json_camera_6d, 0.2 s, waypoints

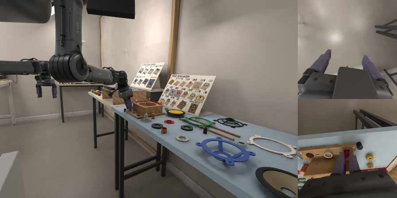R -128 54 889, 22 89 39, -64 -17 75, 15. L -720 -20 958, -4 98 18, 100 4 0, 94. Camera 1055, 4 -98 -18
{"right": {"position": [-0.128, 0.054, 0.889], "rotation": [-0.736, 0.414, -0.536, -0.641, -0.167, 0.749], "gripper": 0.015}, "left": {"position": [-0.720, -0.020, 0.958], "rotation": [0.011, -0.178, 0.984, 0.999, 0.044, -0.004], "gripper": 0.094}}

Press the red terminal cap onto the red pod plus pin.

{"right": {"position": [-0.128, 0.057, 0.890], "rotation": [-0.820, 0.386, -0.422, -0.513, -0.171, 0.841], "gripper": 0.000}, "left": {"position": [-0.720, -0.020, 0.958], "rotation": [0.014, -0.178, 0.984, 0.999, 0.044, -0.006], "gripper": 0.094}}
